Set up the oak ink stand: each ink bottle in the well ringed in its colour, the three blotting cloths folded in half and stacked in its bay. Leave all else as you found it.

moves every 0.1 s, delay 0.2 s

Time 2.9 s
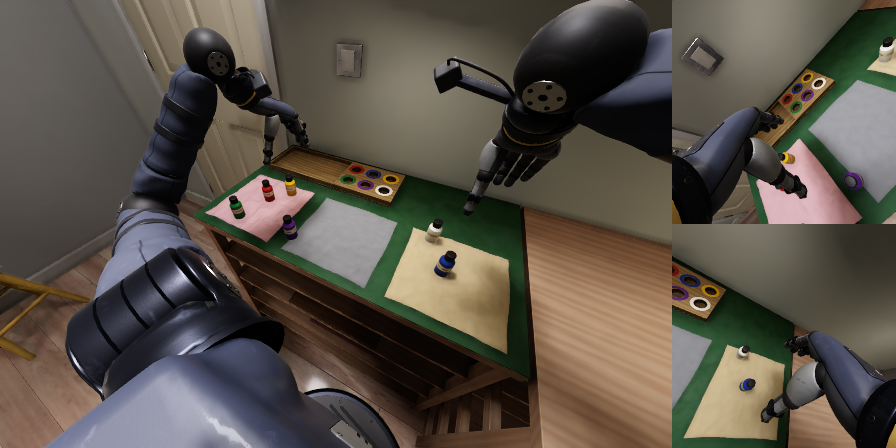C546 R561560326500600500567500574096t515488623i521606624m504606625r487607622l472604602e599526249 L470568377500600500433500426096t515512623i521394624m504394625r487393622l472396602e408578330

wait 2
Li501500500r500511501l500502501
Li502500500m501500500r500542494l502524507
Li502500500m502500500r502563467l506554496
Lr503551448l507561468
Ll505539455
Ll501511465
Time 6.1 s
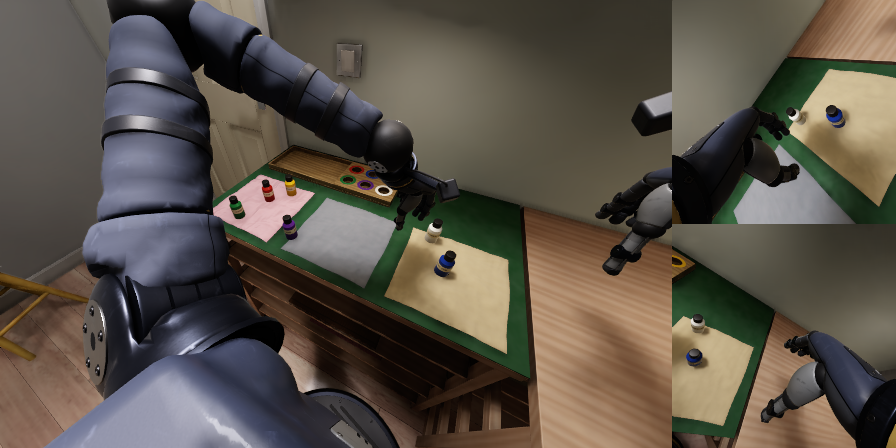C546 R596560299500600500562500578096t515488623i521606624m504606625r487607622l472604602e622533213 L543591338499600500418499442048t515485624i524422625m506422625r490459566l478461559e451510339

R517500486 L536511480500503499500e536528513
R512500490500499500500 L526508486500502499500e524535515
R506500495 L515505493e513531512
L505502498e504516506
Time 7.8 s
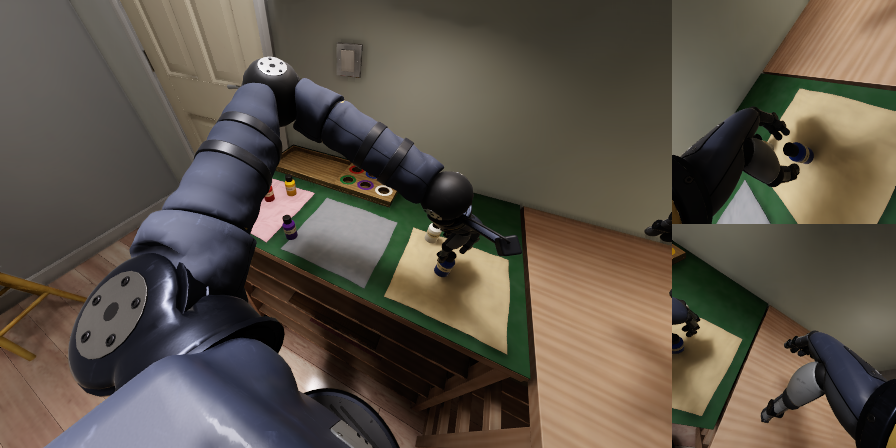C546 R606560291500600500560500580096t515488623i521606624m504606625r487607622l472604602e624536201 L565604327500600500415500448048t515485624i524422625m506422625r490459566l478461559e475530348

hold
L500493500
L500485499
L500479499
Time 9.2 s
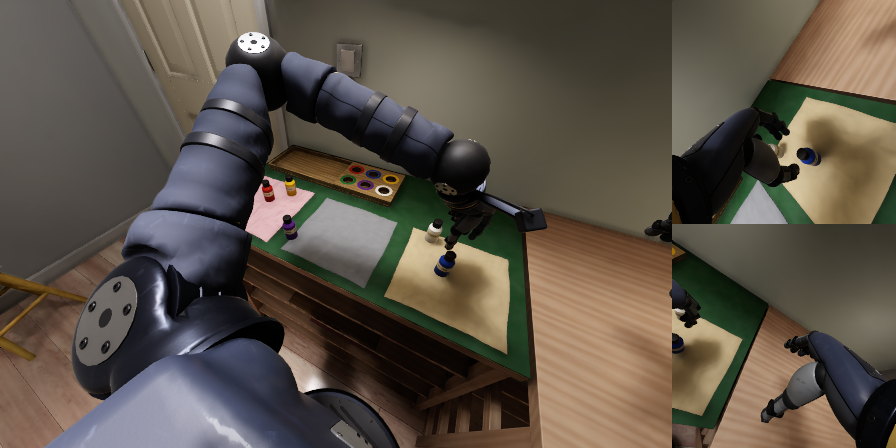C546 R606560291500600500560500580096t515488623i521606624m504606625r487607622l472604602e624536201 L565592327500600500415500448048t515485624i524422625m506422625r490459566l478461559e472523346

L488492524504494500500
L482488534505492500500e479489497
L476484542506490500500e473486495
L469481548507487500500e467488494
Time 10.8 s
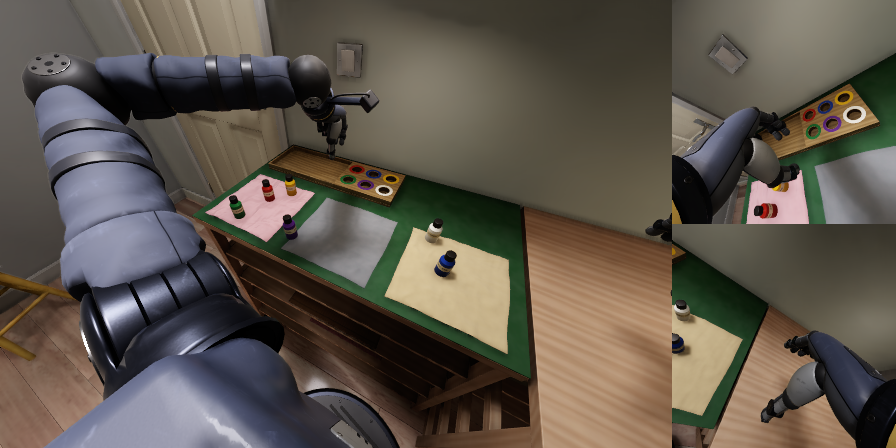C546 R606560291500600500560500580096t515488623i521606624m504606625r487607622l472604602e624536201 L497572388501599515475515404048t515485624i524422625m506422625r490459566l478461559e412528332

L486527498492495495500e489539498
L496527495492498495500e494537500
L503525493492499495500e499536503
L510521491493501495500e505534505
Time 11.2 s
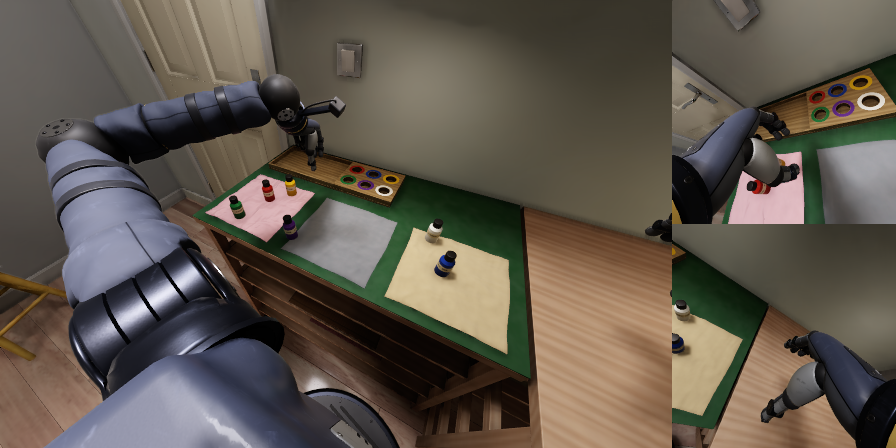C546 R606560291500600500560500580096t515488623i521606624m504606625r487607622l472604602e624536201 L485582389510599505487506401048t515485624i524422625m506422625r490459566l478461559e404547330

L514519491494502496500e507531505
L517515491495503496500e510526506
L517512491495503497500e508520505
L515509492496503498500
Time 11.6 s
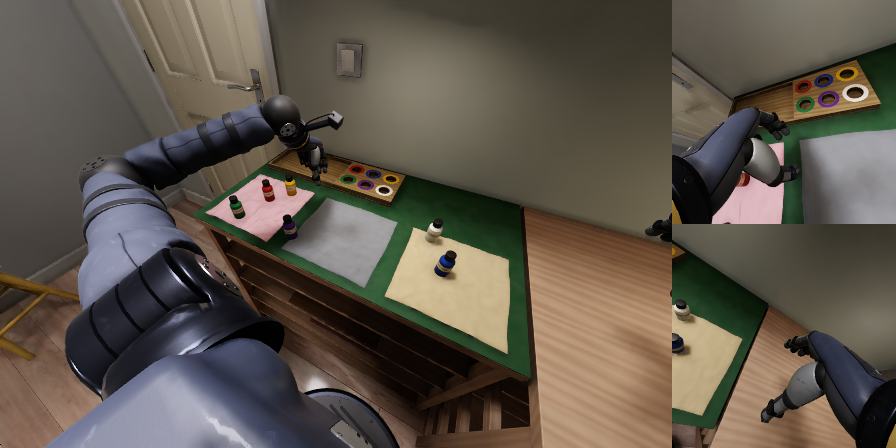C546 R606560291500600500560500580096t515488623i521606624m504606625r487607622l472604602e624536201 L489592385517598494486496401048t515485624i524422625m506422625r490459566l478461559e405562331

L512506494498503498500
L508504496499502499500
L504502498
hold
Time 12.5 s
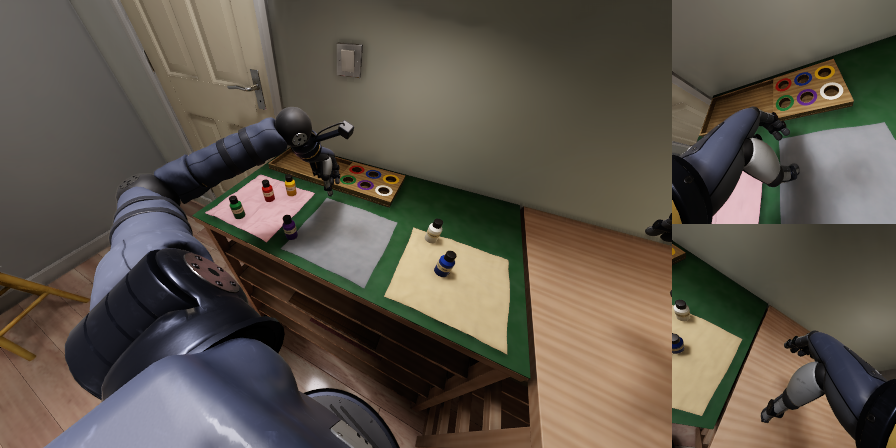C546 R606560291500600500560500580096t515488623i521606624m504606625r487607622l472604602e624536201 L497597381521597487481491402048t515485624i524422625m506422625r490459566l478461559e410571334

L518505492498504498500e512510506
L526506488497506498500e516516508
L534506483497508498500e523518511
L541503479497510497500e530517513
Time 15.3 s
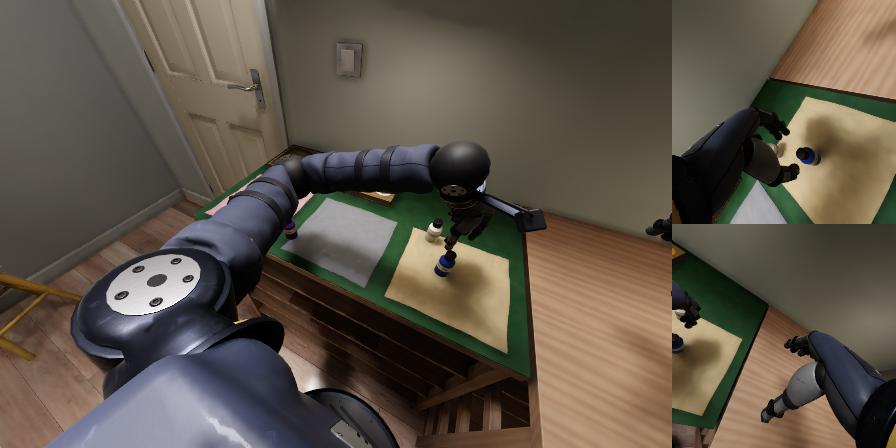C546 R606560291500600500560500580096t515488623i521606624m504606625r487607622l472604602e624536201 L565594326500600500414500448048t515485624i524422625m506422625r490459566l478461559e477570351

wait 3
L500500500
hold
hold
L500509499
L501520499
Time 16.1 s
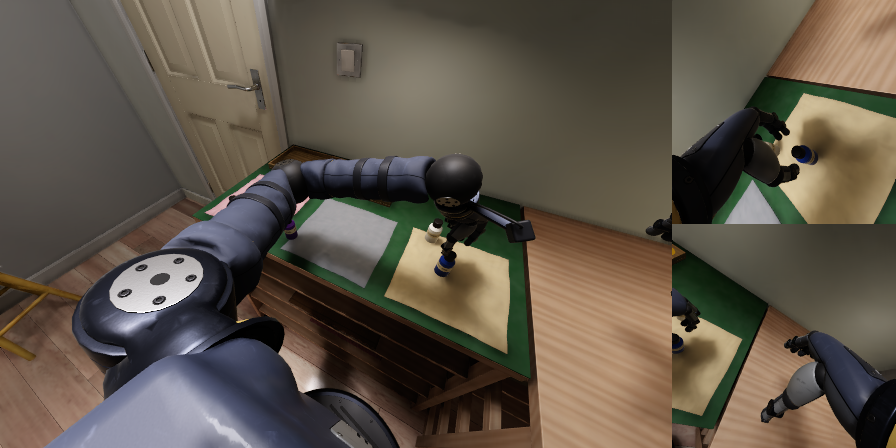C546 R606560291500600500560500580096t515488623i521606624m504606625r487607622l472604602e624536201 L565597327500600500414500448048t515485624i524422625m506422625r490459566l478461559e475573350

L501527500
L500528500
L499525500
L500519500e495506499
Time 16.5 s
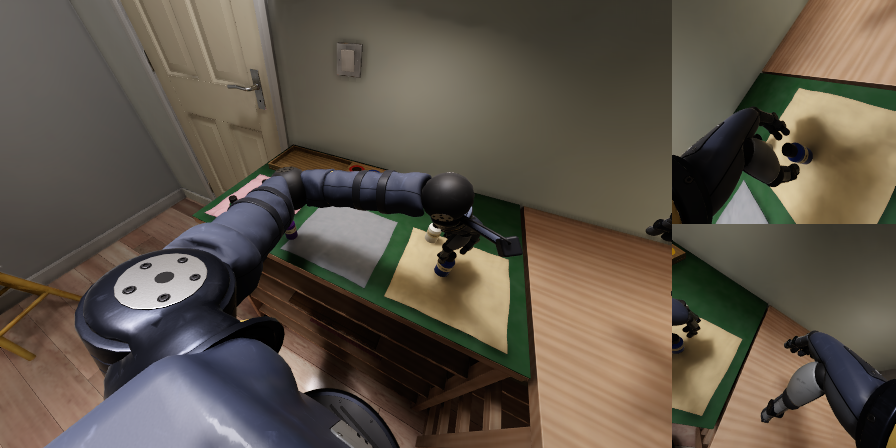C546 R606560291500600500560500580096t515488623i521606624m504606625r487607622l472604602e624536201 L566606326500600500414500448048t515485624i524422625m506422625r490459566l478461559e474577350

L500510500
L500503500
hold
hold
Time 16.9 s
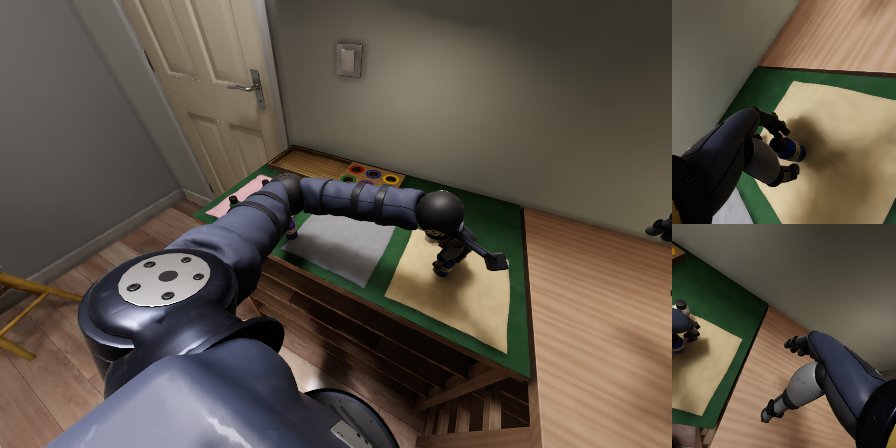C546 R606560291500600500560500580096t515488623i521606624m504606625r487607622l472604602e624536201 L566613326500600500414500448048t515485624i524422625m506422625r490459566l478461559e473580349

Lt500496500i500504500m500504500
Lt500495500i500505500m500505500
Lt500495500i500505500m500505500
Lt500496500i500505500m500505500
Lt500496500i500505500m500505500
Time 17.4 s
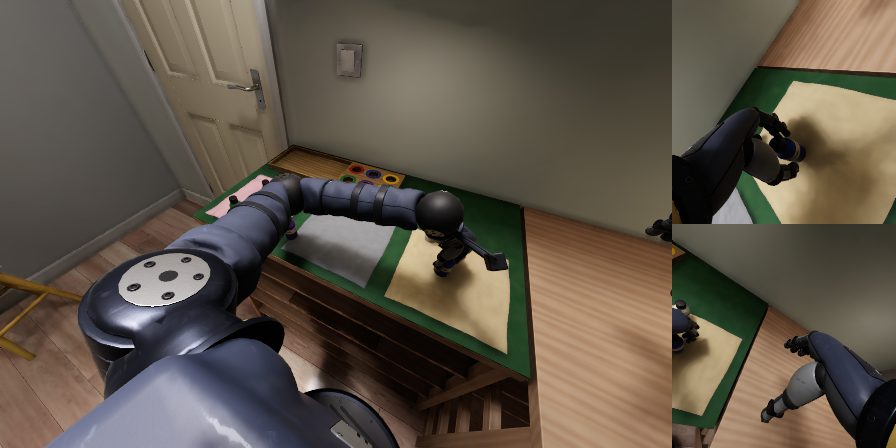C546 R606560291500600500560500580096t515488623i521606624m504606625r487607622l472604602e624536201 L566613326500600500414500448040t515481624i524426625m506426625r490459566l478461559e472580349

Lt500496500i500505500m500505500
Lt500496500i500505500m500505500
Lt500496500i500505500m500505500
Lt500499500i500501500m500501500
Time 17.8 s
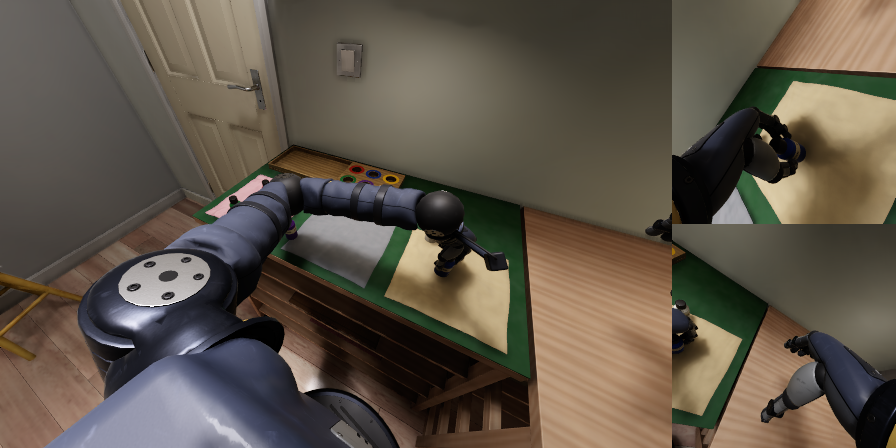C546 R606560291500600500560500580096t515488623i521606624m504606625r487607622l472604602e624536201 L566613326500600500414500448031t515477624i524432625m506432625r490459566l478461559e473580349

Lt501489497i499505498m500504498r500500499l501500499
Lt502478494i498509497m500508496r500500497l501500497
Lt503471491i498514496m500512495
L500498500t502473491r500500497
L500490500t502473491i498515496m499513495r500500497l501500498
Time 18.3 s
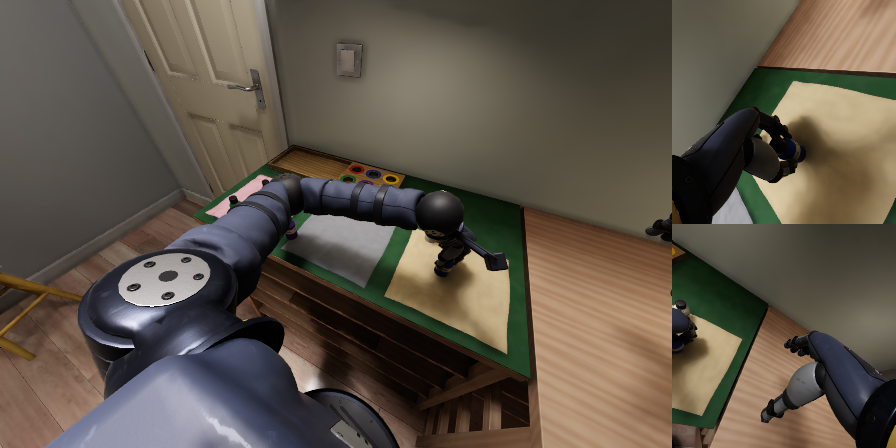C546 R606560291500600500560500580096t515488623i521606624m504606625r487607622l472604602e624536201 L566613326500600500414500448027t515475624i524433625m506433625r490459565l479461558e473580349

L500479500l501499498
L500466500i498515495r500500497l500499498
L499457501m500513495r500500497l500500498
L496456510500498500500
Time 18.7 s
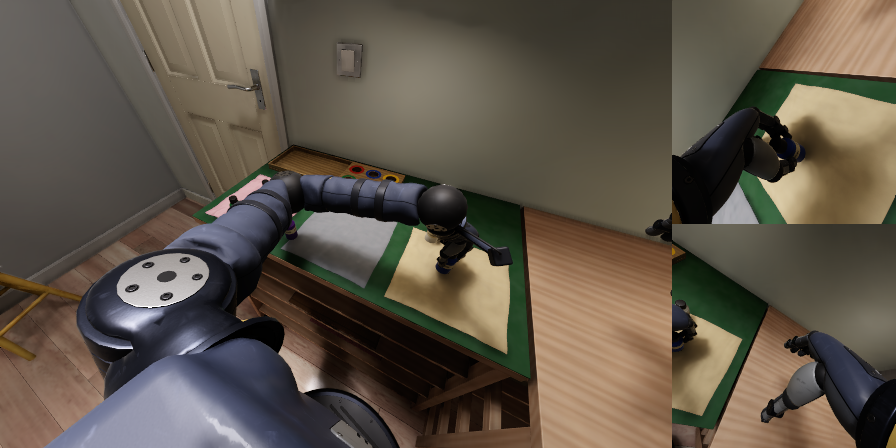C546 R606560291500600500560500580096t515488623i521606624m504606625r487607622l472604602e624536201 L566609326500600500414500448025t515474624i524433625m505434625r490460561l479461555e473578349

L493462521500497500500r500499497l500499498
L489477535500495500500
L486492544500493500500e477492504
L485501548500493500500r499499499l500499499e474496503
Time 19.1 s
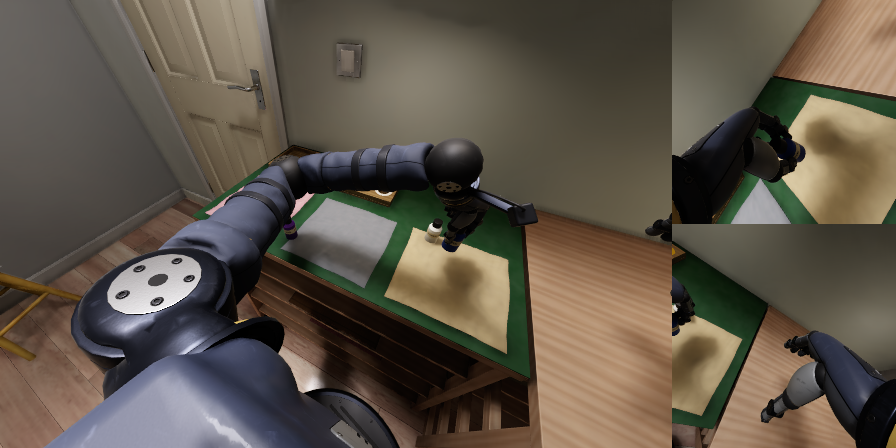C546 R606560291500600500560500580096t515488623i521606624m504606625r487607622l472604602e624536201 L564591331500600500416500446025t515474624i524434625m506434625r491459558l479460553e474570351

L485504548500493500500e475498502
L485505548500493500500
L485505548500493500500r500499499
L485505547500493500500
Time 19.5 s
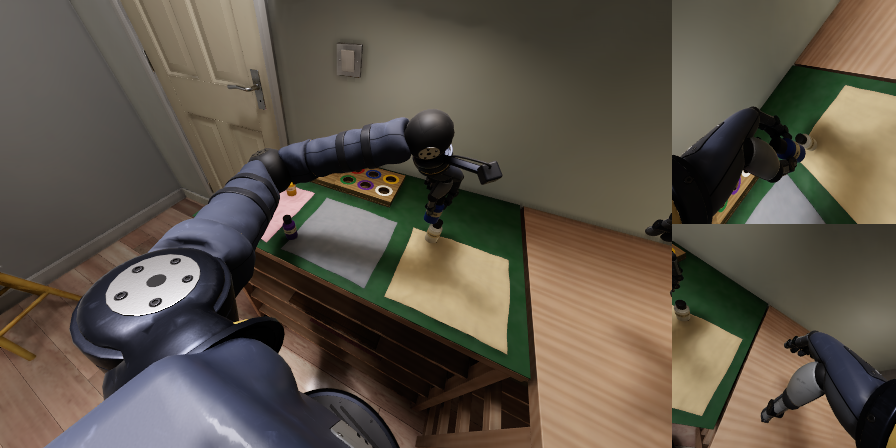C546 R606560291500600500560500580096t515488623i521606624m504606625r487607622l472604602e624536201 L558589351500600500422500438025t515474624i524434625m506434625r490458557l478458551e464567353

L485505547500492500500
L485505548501492500500
L485505548501493500500
L485505547501493500500
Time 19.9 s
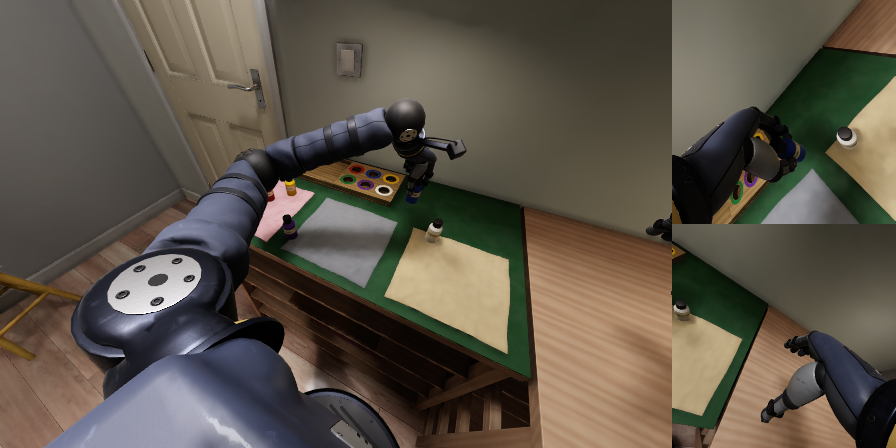C546 R606560291500600500560500580096t515488623i521606624m504606625r487607622l472604602e624536201 L551592373500600499429499429025t515474624i524434625m506434625r490457556l478458551e457568353

L485505547500493500500
L485504547500493499500
L485504547501492499500e503495501
L485505547501492500500
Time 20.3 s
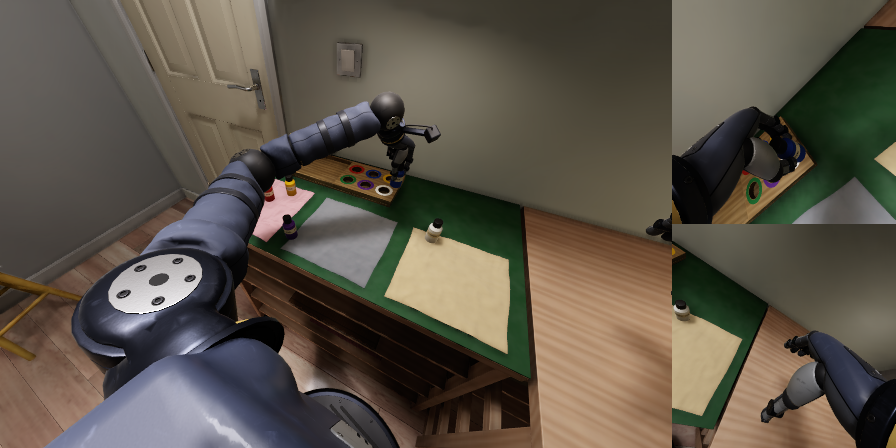C546 R606560291500600500560500580096t515488623i521606624m504606625r487607622l472604602e624536201 L545594394500600499437499422025t515474624i524434625m506434625r490457556l478458551e455568352

L486506546501493500500
L487509543501494500500
L489511538501494500500
L493514525501496500500
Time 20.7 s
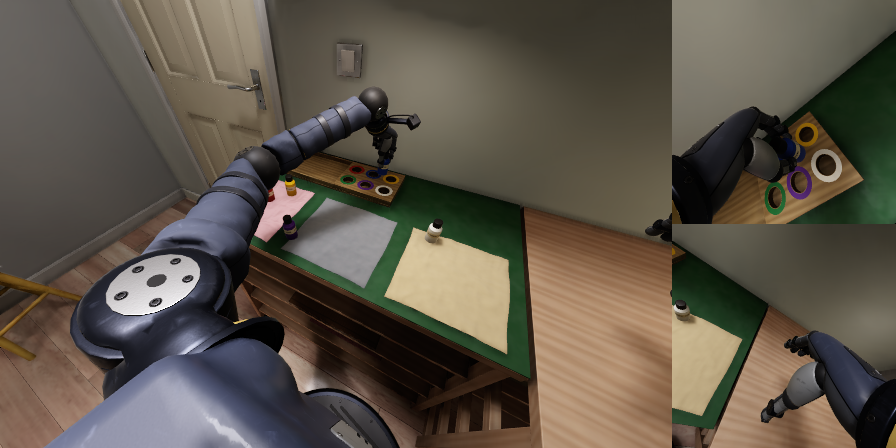C546 R606560291500600500560500580096t515488623i521606624m504606625r487607622l472604602e624536201 L538597415500600499447499415025t515474624i524434625m506434625r490457556l478458551e459566353

L497514511501498500500
L499509503
hold
hold
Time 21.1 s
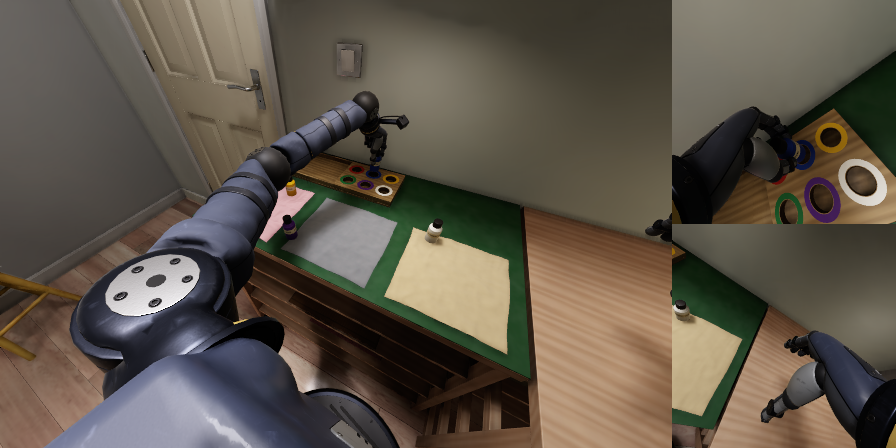C546 R606560291500600500560500580096t515488623i521606624m504606625r487607622l472604602e624536201 L535603427500600500452500412025t515474624i524434625m506434625r490457556l478458551e463567353

hold
hold
L500505500
L500510500
L500513500
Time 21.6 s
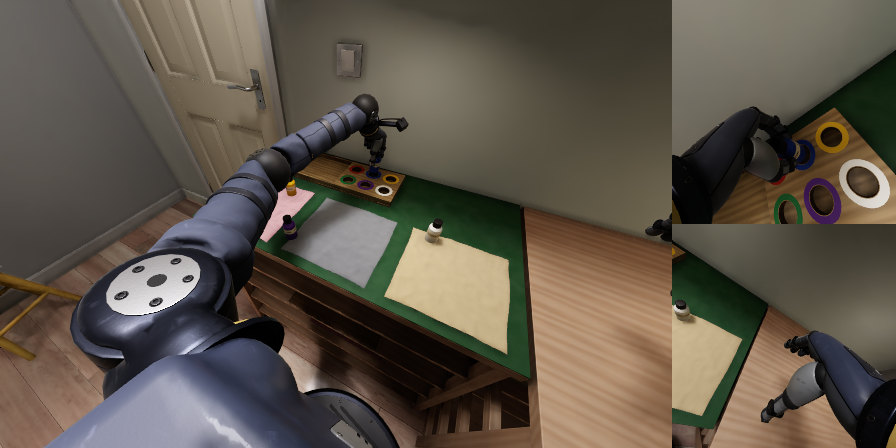C546 R606560291500600500560500580096t515488623i521606624m504606625r487607622l472604602e624536201 L535603427500600500452500412025t515474624i524434625m506434625r490457556l478458551e463568353

L500513500
L501512500
L500510499
L500506499
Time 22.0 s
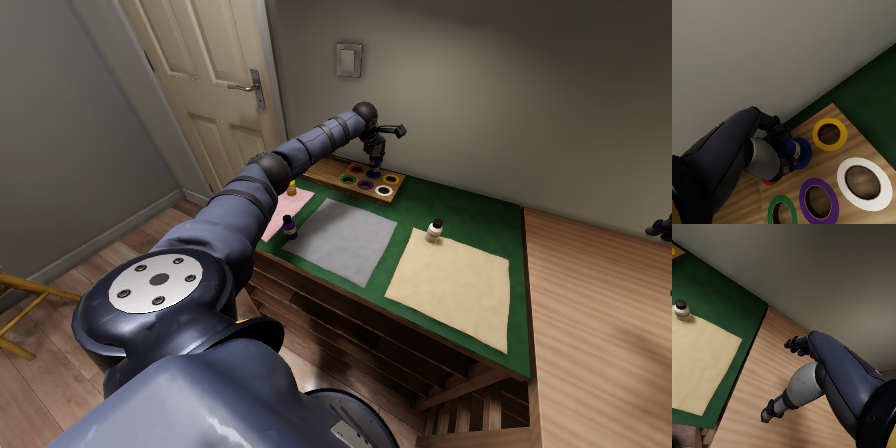C546 R606560291500600500560500580096t515488623i521606624m504606625r487607622l472604602e624536201 L535609427500600500452500412025t515474624i524434625m506434625r490457556l478458551e463570352

hold
L500500500
hold
Lt501479494i498511497m500509497
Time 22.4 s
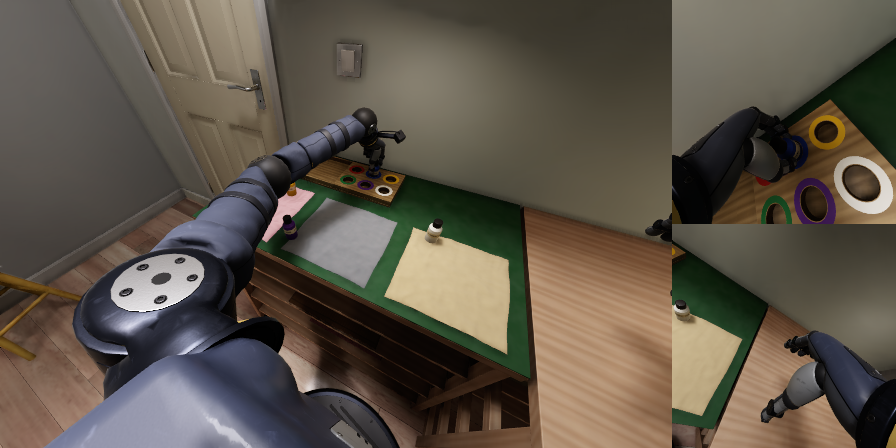C546 R606560291500600500560500580096t515488623i521606624m504606625r487607622l472604602e624536201 L535611427500600500452500412025t515474624i524434625m506434625r490457556l478458551e463571352

Lt500493498i499504499m500503499
Lt500501500i500499500m500499500
Lt500502500i500498500m500498500
Lt500503500i500497500m500497500
Lt500503500i500496500m500496500
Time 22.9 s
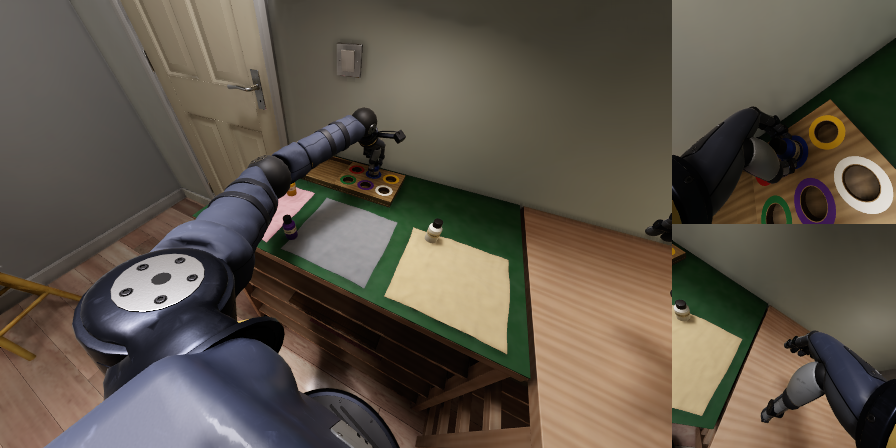C546 R606560291500600500560500580096t515488623i521606624m504606625r487607622l472604602e624536201 L535611427500600500452500412029t515476624i524432625m506433625r490457556l478458551e463571352

Lt500509500i500490500m500490500r500500503l500501501
Lt500507500i500492500r500501504l501502505
Lr500502507l500501504
Lr500501504l500501503
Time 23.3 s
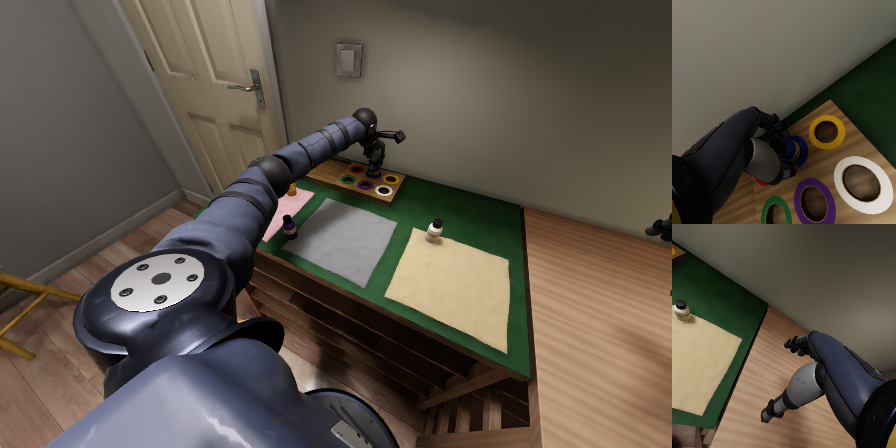C546 R606560291500600500560500580096t515488623i521606624m504606625r487607622l472604602e624536201 L535612427500600500452500412042t515482624i524425626m506425625r490458558l478459552e463571352

Lm501500500r500499503l500500502
Lr500500502
Ll500500502
Lr500500502
Lr500500502l500500502
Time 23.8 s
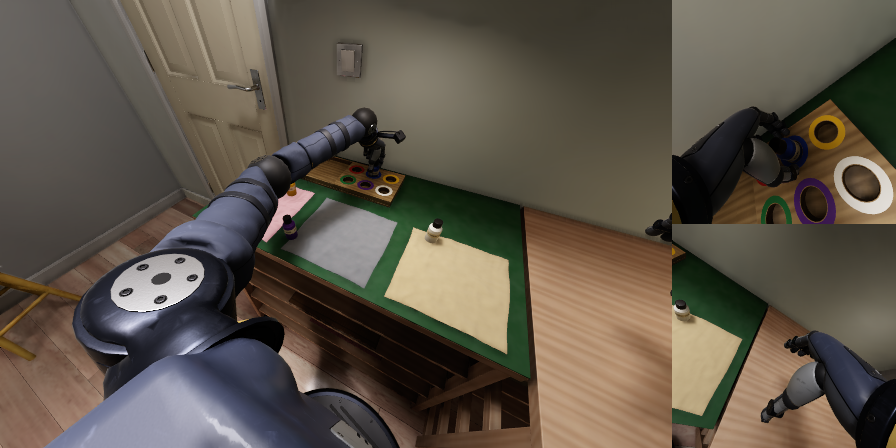C546 R606560291500600500560500580096t515488623i521606624m504606625r487607622l472604602e624536201 L535612427500600500452500412048t515485624i524422625m507422625r490459564l478460557e463571352

L500498500r500501501
L500490500r500501501
L500479500l501501501
L501466497
L503460493e500481503
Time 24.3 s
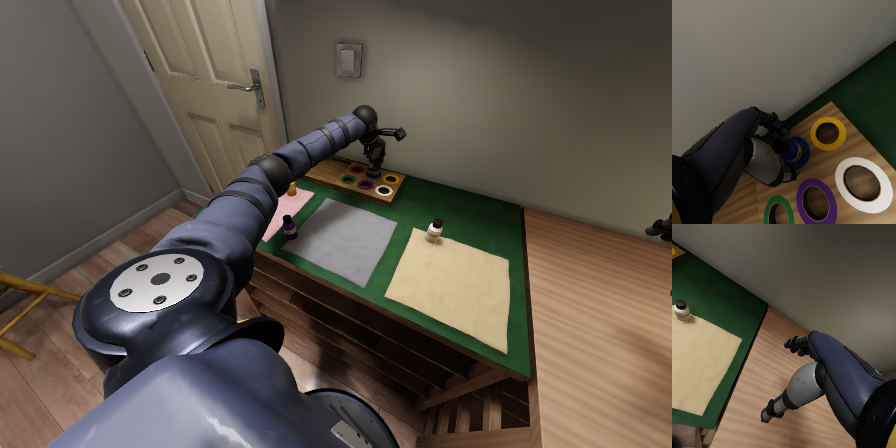C546 R606560291500600500560500580096t515488623i521606624m504606625r487607622l472604602e624536201 L535609427500600500452500412048t515485624i524422625m507422625r490460566l478460559e463571352

L509467480500501500500
L515480466499502500500
L519493458499502500500
L520500455500502500500
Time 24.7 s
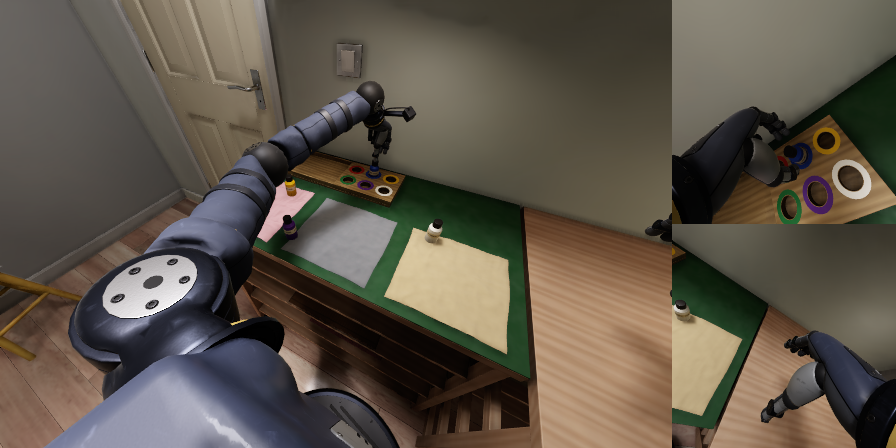C546 R606560291500600500560500580096t515488623i521606624m504606625r487607622l472604602e624536201 L538594421500600500451500413048t515485624i524422625m507422625r490460566l479461560e462565353

L520503454500503500500
L520504454499503500500
L521503454499502500500e504501500
L521503454500503501500
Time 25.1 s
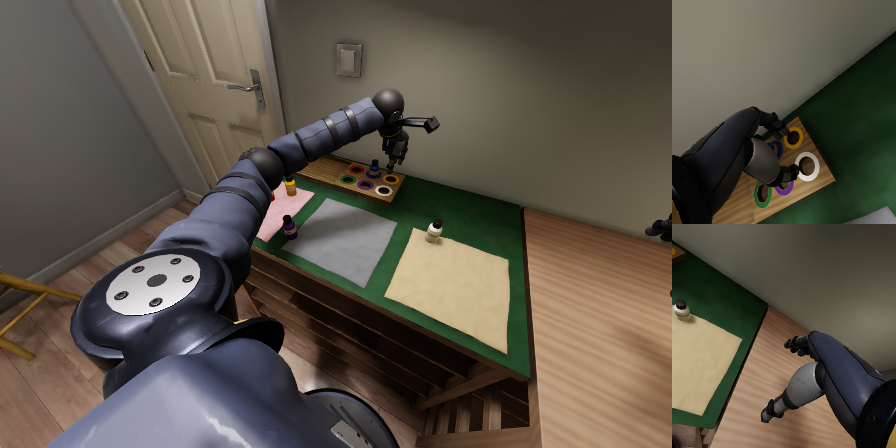C546 R606560291500600500560500580096t515488623i521606624m504606625r487607622l472604602e624536201 L546594401501600500448501415048t515485624i524422625m507422625r490460566l479461560e460567353

L520503454500503501500
L520504454499502500500
L521504454499502500500
L521503454500503500500
